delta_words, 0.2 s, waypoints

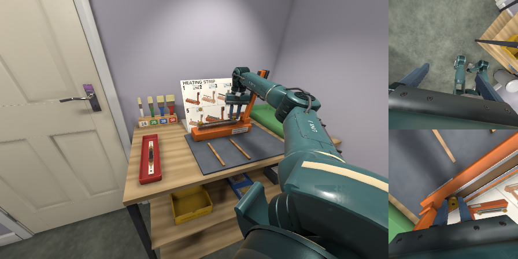R 213 280 637, 0 100 0, -100 0 7, 23. L -394 165 -70, 0 100 0, 74 0 67, 110. Base. Head -42 29. Camera 385, 0 49 87, 100 0 0

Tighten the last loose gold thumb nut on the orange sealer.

R away 1 cw 8 open 15 L right 0 tipaway 0 B500500500
